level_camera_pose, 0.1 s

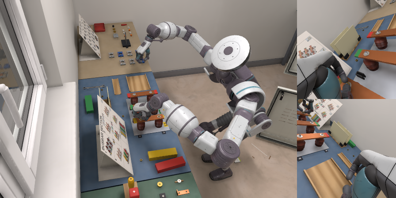R -27 1102 1690, 0 100 0, -80 0 -60, 7, tips 24 39 133, 26 77 135, 9 54 93. L -32 1166 1125, -5 100 1, 93 5 -37, 0, tips 27 -43 134, 27 -71 137, 9 -56 78. Base. Camera 1262, 1 66 75, 100 -2 0
R493775672500600500420500440007t500500500i500500500m500500500 L492792531495600501593505463000t500500500i500500500m500500500 B500500500

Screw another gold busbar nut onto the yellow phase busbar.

R493776672 L492792532496600502585504448000t501474484i506525482
